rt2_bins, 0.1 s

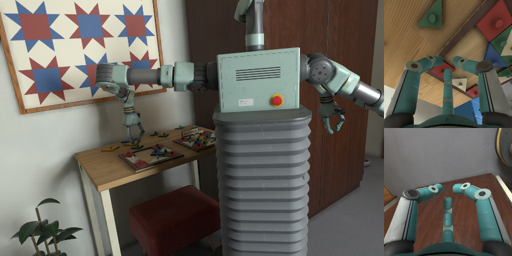R 320 -384 72, 14 -25 -96, 16 96 -23, 22, tips 0 -19 146, 16 9 146, -16 9 146. L 258 617 74, 1 -2 -100, 40 -92 2, 21, tips 0 19 146, 16 -9 147, -16 -9 146. Base. Camera -988 84 462, 95 17 -26, 15 -99 -9

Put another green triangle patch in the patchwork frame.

0 128 128 128 128 128 128 216 128 128 128 128 128 128 128 128 128 141 131 127 129 128 128 216 128 128 128 128 128 128 128 128 128 128 128 128
